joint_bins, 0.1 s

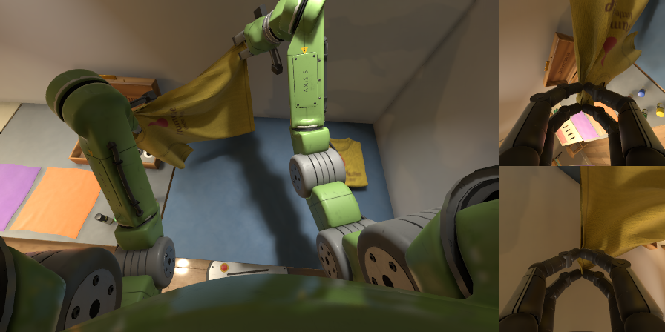R joints -8 10 62 70 156 118 39, 658 -52 398, 64 35 -68, -46 89 3, 0, tips 19 -8 144, 18 3 144, -18 7 144, -18 -8 144. L joints -1 -33 80 101 34 -141 69, 474 274 359, 58 32 -75, -68 -33 -66, 0, tips 19 9 145, 18 -6 143, -18 -7 144, -18 8 144. Torso joints 732. Base. Head -6 63. Camera 95 -5 779, 45 -5 -89, -10 -100 0

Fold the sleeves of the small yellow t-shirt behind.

130 133 122 123 138 125 125 0 128 128 128 128 128 128 128 128 128 128 128 128 121 124 126 130 119 127 136 1 128 128 128 128 128 128 128 128 128 128 128 128 128 128 128 128 128 128
